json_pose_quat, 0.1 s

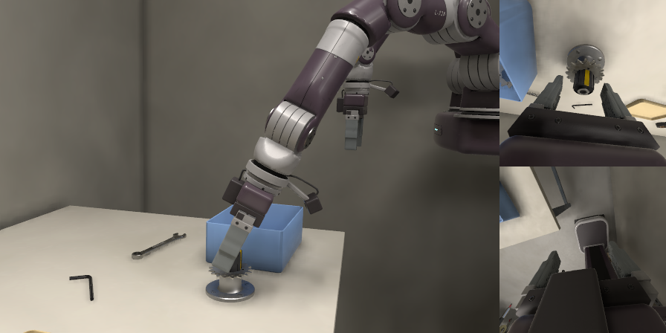R 343 67 207, 0 0 -100, 0 -100 0, 94. L 468 584 65, 40 11 -91, -25 97 0, 72. Camera 206 1208 308, 34 -93 -15, -94 -35 3
{"right": {"position": [0.343, 0.067, 0.207], "rotation": [0.001, 1.000, 0.000, -0.001], "gripper": 0.094}, "left": {"position": [0.468, 0.584, 0.065], "rotation": [0.209, -0.122, 0.970, 0.028], "gripper": 0.072}}

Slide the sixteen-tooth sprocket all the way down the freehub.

{"right": {"position": [0.344, 0.068, 0.207], "rotation": [0.001, 1.000, 0.000, 0.000]}, "left": {"position": [0.470, 0.584, 0.068], "rotation": [0.208, -0.122, 0.970, 0.027]}}
